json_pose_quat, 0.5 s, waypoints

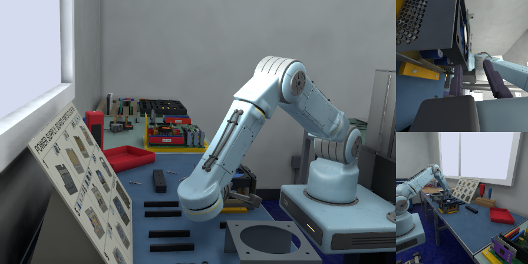R 439 158 80, -53 -84 -14, -1 -16 99, 36. Base. Camera 693 1067 411, -18 -96 -21, -98 17 6
{"arm": {"position": [0.439, 0.158, 0.080], "rotation": [0.622, 0.733, -0.180, -0.208], "gripper": 0.036}, "base": [0.000, 0.000, 0.000]}

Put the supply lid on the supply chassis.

{"arm": {"position": [0.436, 0.227, 0.109], "rotation": [0.506, 0.824, -0.169, -0.193], "gripper": 0.032}}
